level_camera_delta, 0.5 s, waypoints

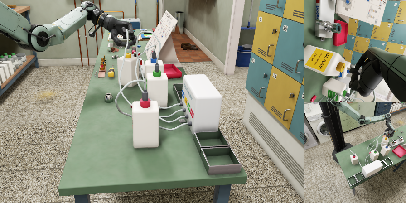R -107 316 1223, 42 51 -75, 86 3 51, 4, tips 23 39 128, 24 71 130, 8 54 76, -14 52 68. Camera 516, 0 45 90, 100 0 0

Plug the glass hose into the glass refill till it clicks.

R500507500488499496496t501508497i502492496m500501499r500500500
